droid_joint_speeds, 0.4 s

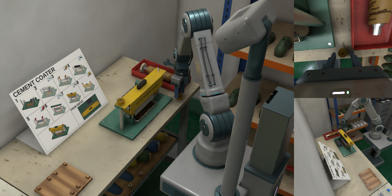R joints 32 32 -11 116 11 33 -53, 403 -297 38, 0 0 -100, 5 -100 0, 46. Torso joints 483. Base. Camera -352 1030 1208, 46 -64 -62, -81 -59 1

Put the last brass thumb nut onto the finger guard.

[0.03, 0.11, 0.03, 0.00, 0.03, -0.11, -0.03, 0.58, 0.000, 0.000, 0.000, 0.000]
